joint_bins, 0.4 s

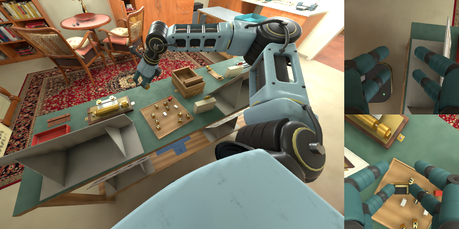R joints 116 54 -110 106 -87 61 -66, 555 -185 220, 41 21 -88, 47 -88 0, 32, tips 19 -24 131, 19 24 131, -19 18 131, -19 -17 131. L joints 149 53 -118 125 -66 114 57, 342 283 329, 2 47 -88, 100 -4 0, 32, tips 19 24 131, 19 -24 131, -19 -24 131, -19 24 131. Torso joints 666. Base. Head -35 53. Camera 114 -42 557, 49 -34 -80, -57 -82 0

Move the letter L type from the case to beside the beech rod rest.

124 129 133 123 138 129 101 73 128 128 128 128 128 128 128 128 128 128 128 128 128 128 128 128 128 128 128 74 128 128 128 128 128 128 128 128 128 128 128 128 128 128 128 128 128 128
